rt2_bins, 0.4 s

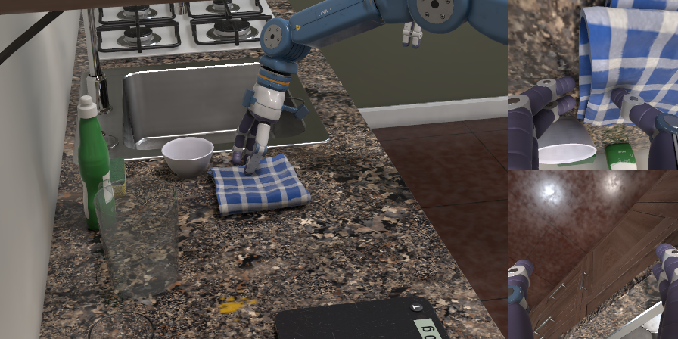R 660 -225 136, 0 0 -100, 0 100 0, 126, tips 0 -75 146, 12 74 147, -12 74 147. L 740 327 27, 13 37 -92, -76 64 15, 38, tips 0 28 146, 12 -27 147, -12 -27 147. Camera -115 1414 733, 54 -70 -46, -80 -60 -3

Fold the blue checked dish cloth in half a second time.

0 128 128 128 128 128 128 0 128 128 128 128 128 128 128 128 128 125 130 129 122 124 126 207 128 122 128 128 135 128 128 135 128
